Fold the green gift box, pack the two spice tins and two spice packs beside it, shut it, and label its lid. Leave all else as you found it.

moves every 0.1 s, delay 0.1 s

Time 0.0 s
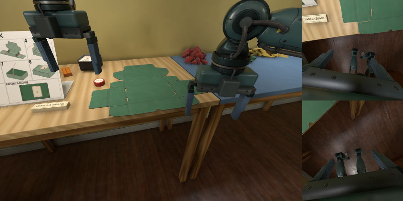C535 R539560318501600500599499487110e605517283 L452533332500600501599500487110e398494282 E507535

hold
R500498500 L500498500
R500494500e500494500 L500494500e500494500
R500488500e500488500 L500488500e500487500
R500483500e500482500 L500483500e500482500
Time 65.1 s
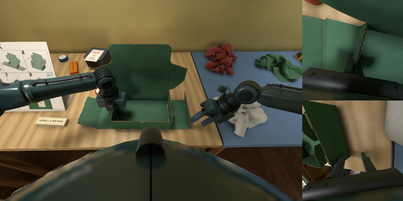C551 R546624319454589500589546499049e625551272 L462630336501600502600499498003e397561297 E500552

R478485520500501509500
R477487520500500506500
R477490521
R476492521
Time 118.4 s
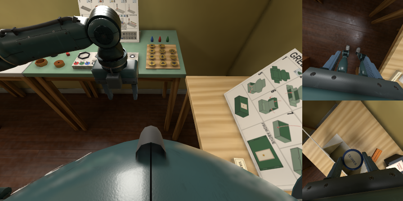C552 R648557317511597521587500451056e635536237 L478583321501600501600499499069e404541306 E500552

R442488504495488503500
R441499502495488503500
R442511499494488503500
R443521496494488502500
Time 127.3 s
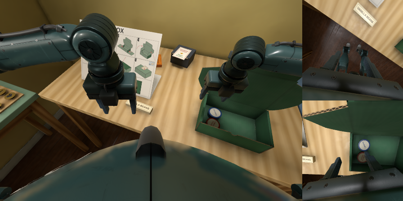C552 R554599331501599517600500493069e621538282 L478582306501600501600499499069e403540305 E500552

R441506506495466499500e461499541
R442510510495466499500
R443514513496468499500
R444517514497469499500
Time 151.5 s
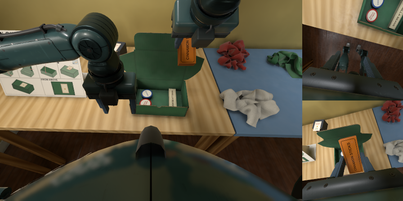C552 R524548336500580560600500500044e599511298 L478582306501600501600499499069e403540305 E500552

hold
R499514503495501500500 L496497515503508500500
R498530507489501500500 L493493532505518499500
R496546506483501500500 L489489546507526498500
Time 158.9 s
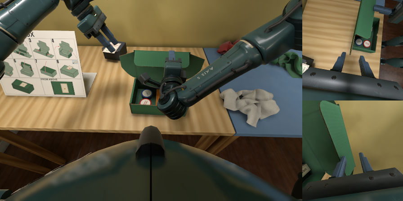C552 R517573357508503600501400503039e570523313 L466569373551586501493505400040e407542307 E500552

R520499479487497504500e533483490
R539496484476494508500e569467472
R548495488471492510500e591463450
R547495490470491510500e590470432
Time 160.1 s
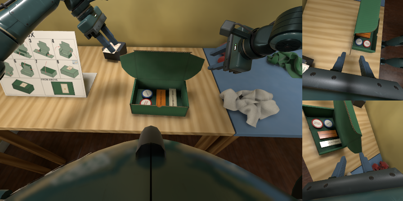C552 R553571351472577557515445582040e623510270 L466569373551586501493505400040e407543307 E500552

R507501526475492509500e485513533
R505501528475492509500
R503500527478492508500
R502500520484494507500
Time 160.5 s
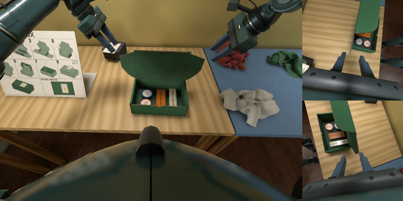C552 R556571361457587523510480597040e617515283 L466569373551586501493505400040e407543307 E500552

R501499510492498504500
hold
hold
hold
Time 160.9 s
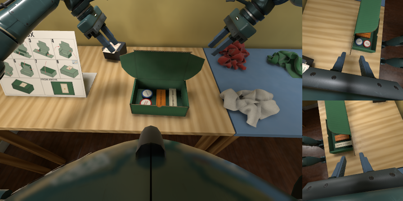C552 R556571366451587507506496600040e610517292 L466569373551586501493505400040e407542307 E500552

R499509503498500500500 L506509504497500501500
R495517505496501500500 L512517507496501501500
R491521505497501500500 L514522506497501501500
R489521503e493504508 L513522502
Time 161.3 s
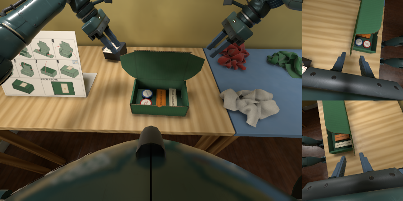C551 R556575367451587505507498600040e608519294 L468572374550586497492502400040e411543309 E500552

R488521500499500500500 L512520499
R489519500 L511518499
R494512501 L506512500
hold
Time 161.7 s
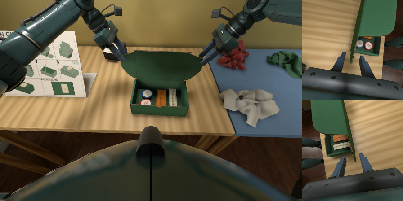C552 R551584368451587503507500600040e605522297 L474582375550587497492501400040e414547310 E500552

hold
hold
hold
hold
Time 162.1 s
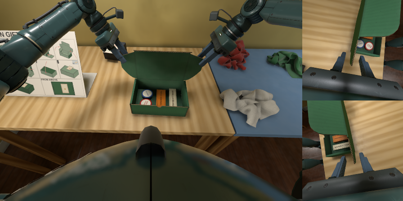C552 R550585368451587503507500600040e605522297 L474583375550587497492501400040e414548309 E500552

R500500500501500500460 L501500500500500500460
hold
R500501501
R499501501
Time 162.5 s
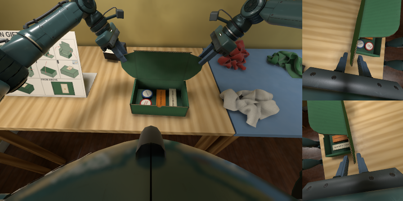C552 R550585368451587504507499600020e605522297 L474583375550587497492501400025e414548310 E500552

L500501500
hold
hold
R499501501
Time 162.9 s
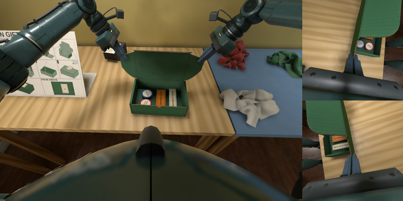C552 R550585368451587504507499600002e605523297 L474583375550587497492501400002e414548310 E500552

L500501500
hold
hold
R498502500501501500500 L501501500499499500500
R498502499501506501500 L501501498499494500500
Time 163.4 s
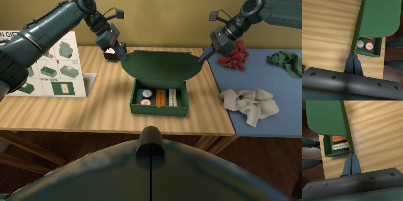C552 R550585369451587504507500600002e605523298 L474583375550587497492501400002e414548310 E500552

R497502496500512501500 L501502495500487500500e484502494
R496502494500520501500 L502502493500480500500e477502489
R495502491500526501500 L503502491499474500500
R494502491500529501500e513490484 L504502490499471500500
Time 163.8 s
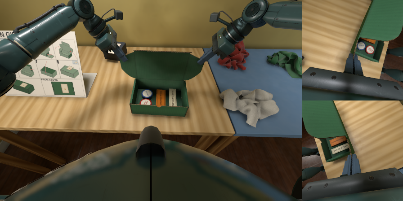C551 R549585367453587515529499596002e609520294 L474583373550586509516501401002e408549307 E500552

R493503491500530500500e511496487 L506502490499470500500
R492503492499530500500e507499492 L507502490499471500500
R492503492499529501500e503498496 L507502491499471500500
R491504492500529501500e500498499 L508502491500471500500
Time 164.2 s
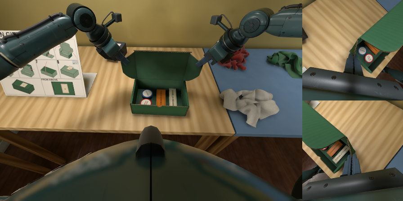C551 R547585363464586535568499573002e614517288 L476583368541586530558501418002e399549302 E500552

R491504492502529501500e497499503 L509503490502471500500
R491505491503529501500e492498508 L510503490503471499500
R491505491503529501500 L510504490504472499500
R490507491505529502500 L510505490506473497500
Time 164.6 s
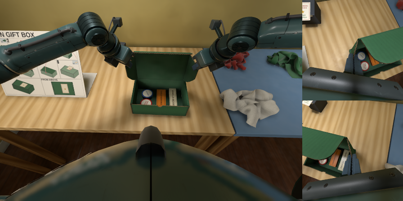C552 R543586358482583552593497537002e613516288 L479584364525583549588502452002e399549301 E500552

R491509490508528503500 L510507489508473496500
R491511488510526503500 L509509487511475496500
R493513487513523503500 L508511486514478496500
R496517484519515502500 L504515483519486495500
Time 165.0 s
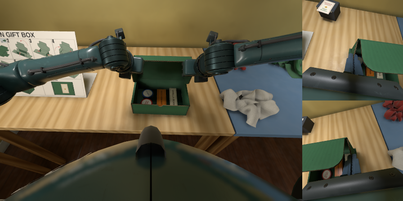C551 R538588353502573568600499498002e606518296 L483586358507573568599501490002e405554304 E500552

R498521481525508500500e481530520 L501519480524493496500
R499523482526504499500e479539519 L499521481525498498500
R500522485524501498500e485549512 L499521484524500499500e498513494
R501519487521500497500e490550505 L499518487520501499500e500521489
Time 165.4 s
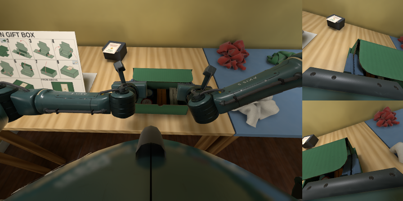C552 R537596346509543590599504489002e598531304 L484594350503543590600496498002e407566301 E500552

R502515490516500497500e493541500 L500514490516501500500e501525488
R501508494509501498500e496525499 L499508493509500500500
Re498508500
R501500501 L500500500
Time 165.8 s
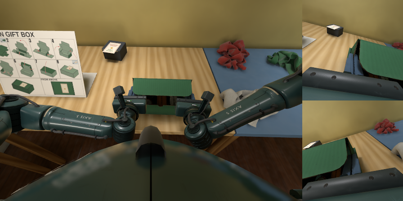C552 R537601342508524597599504490002e595548305 L483599346504524597600497497002e407573297 E500552

hold
R501500500500501500540
R501500500501501500540
R499499497500501500540e502506498
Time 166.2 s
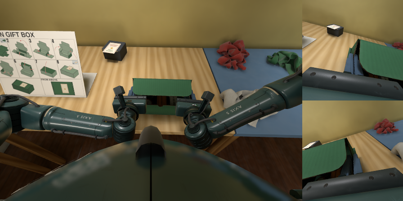C552 R537601342509525597599504490012e595548305 L483599347504525597600497497002e407573297 E500552

R498498489500500499540e505514494
R500496481500500499537e509517491
R509495477500500500500e517515485
R521495478498500500500e532510475
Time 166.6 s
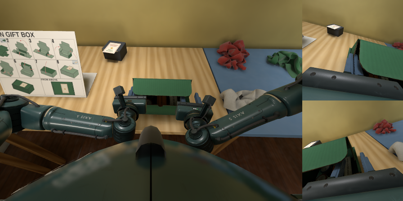C552 R537600336509525596599503490047e597553302 L483599347504525597600497497002e407573297 E500552

R535498488489500501500e549495460
R545500501480499501500e559472448
R543500511475494500500e555454443
R535499515473488500500e544456440
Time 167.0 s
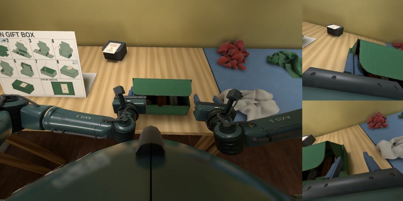C552 R553599333508544589600501491062e616550286 L483599347504525597600497497002e407573297 E500552

R524494516477482500500e530469446
R514488516482478500500
R507485515485477499500
R500482512487477498500
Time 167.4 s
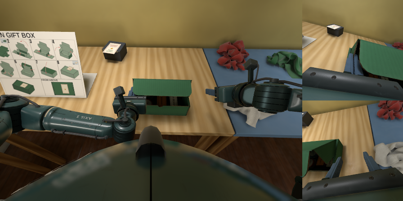C551 R563596341487570570598500518062e630535264 L483600347504525597600497497002e407573297 E500552

R495481509487477496500
R489478507486474494500
R482474505485471492500
R472473502486469490500
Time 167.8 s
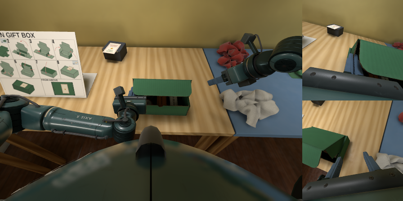C552 R561587345471584546585501552062e629528265 L483600347503525597600497497002e407573297 E500552

R464475499486469488500
R457481495488469486500
R451487493490469485500
R447497492491470484500
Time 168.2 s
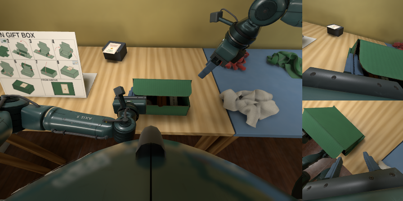C552 R544577344474596515552501585062e617517283 L483600347503525597600497497002e407573297 E500552

R444507492493471484500e438486545
R446516492496475486500e437492538
R452523492498479488500
R468526494499486492500 L500500500
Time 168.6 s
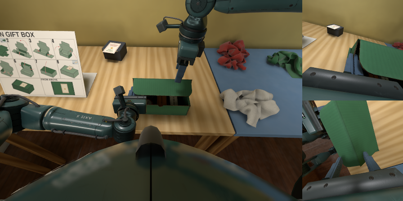C552 R521581341495600499514502599062e592511303 L484599346504525597600497497002e407573297 E500552

R486524498500494496500
R498517500
hold
hold
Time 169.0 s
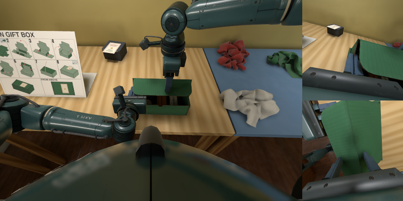C552 R515589340501600498505502600062e580514309 L483599346503525597600497497002e407573297 E500552

hold
R500500501 L500500499501500499540
L500499497501500499540
L500497490500500500540
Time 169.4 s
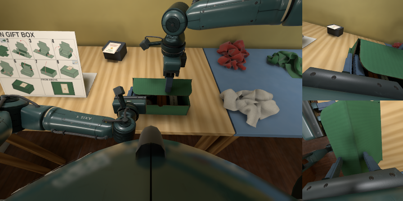C552 R515589340500600498506502600062e581515309 L483599346504524597600496497011e407573297 E500552

L498496483500500500540
L490495478500500500540
L479495479499500500540e480494490
L465498491491500501540e465480486
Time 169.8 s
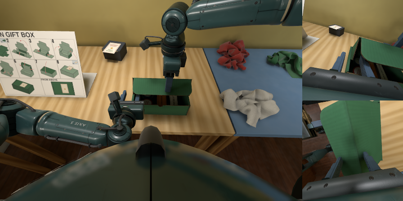C552 R515589340500600498506502600062e581515309 L480597338504525597600496497047e405574295 E500552

L455501506481500501540e454467480
L455503518474500501540e455458480
L459505526472501500540e465456482
L464507535474502498532
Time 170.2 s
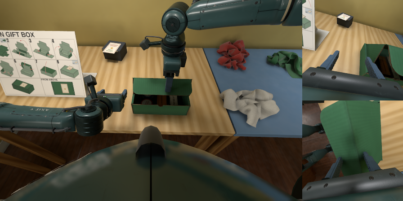C552 R515589340500600498506502600062e581515309 L462598342504552585600497497083e388561288 E500552

L468508543477502496500
L474507545476503495500
L482505543474504494500e509492514
L496506537473505494500e522505525
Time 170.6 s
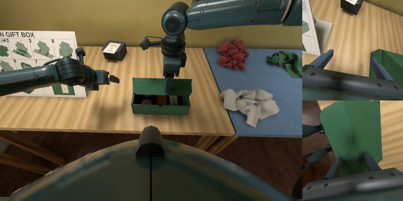C552 R515589340500600498506502600062e581515309 L449600361511579561599491495110e381548284 E500552

L509511530472505494500e534508534
L518513524473505495500
L524515519478504496500
L527518516481503497500
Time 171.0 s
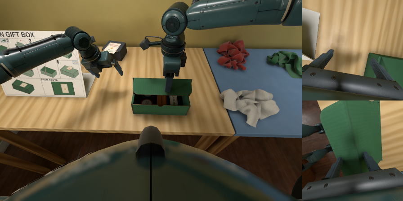C552 R515589340500600498506502600062e581515309 L454605374522595524598479493110e395550298 E500552

L530519514483503498500
L540518511487502498500
L549516506492501499500
L554511501
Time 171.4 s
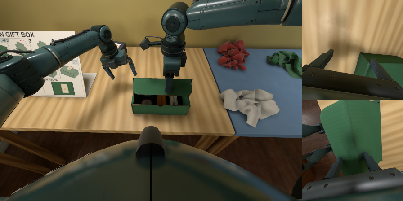C552 R515589340500600498506502600062e581515309 L471613379526596500596474494110e420553311 E500552

L556507498
L556505497
L552505496
L541505494e532498500
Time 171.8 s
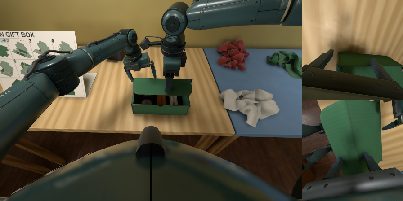C552 R515589340500600498506502600062e581515309 L495616378526597498596474495110e441555314 E500552

L527504493
L512501496
L504501498
hold
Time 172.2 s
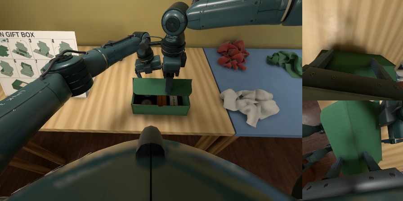C552 R515589340500600498506502600062e581515309 L505617376526597499596474495110e451554313 E500552

hold
R501505500506500500500
R502509500513499499500
R503511501515499499500e503491496
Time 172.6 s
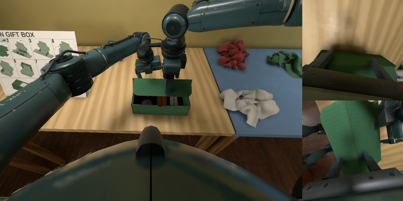C552 R515591340500600504505496600062e581514308 L505617375526597499596474495110e451554313 E500552

R503512501516500499500
R502515502516500499500
R501517504515500499500
R500520507511500500500
